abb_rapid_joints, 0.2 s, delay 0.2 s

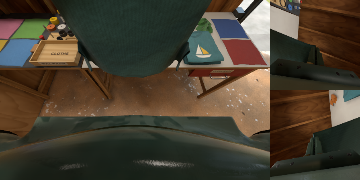R joints 113 44 -45 122 115 -141 23, 444 -222 1483, 95 1 -32, -32 1 -95, 3. L joints 109 46 -39 123 114 -141 19, 443 246 1480, 95 0 -31, 31 1 95, 3. Torso joints 388. Base. Head 0 66. Camera 108 0 1402, 41 0 -91, 0 -100 0
T_ROB_R: MoveAbsJ [113.0,43.8,-44.6,121.6,115.0,-141.0,22.6], vmax, fine, tool0;
T_ROB_R: g_MoveTo 3.2;
T_ROB_L: MoveAbsJ [108.6,46.3,-39.3,122.8,114.2,-141.0,18.9], vmax, fine, tool0;
T_ROB_L: g_MoveTo 2.8;
Set_torso [388.2];
Set_base [0.0,0.0,0.0];
Set_head [0.0,66.0];

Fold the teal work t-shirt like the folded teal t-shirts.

T_ROB_R: MoveAbsJ [115.7,43.5,-45.1,120.2,116.4,-141.4,22.7], vmax, fine, tool0;
T_ROB_R: g_MoveTo 1.7;
T_ROB_L: MoveAbsJ [111.3,46.1,-39.9,121.6,115.4,-141.5,19.0], vmax, fine, tool0;
T_ROB_L: g_MoveTo 3.2;
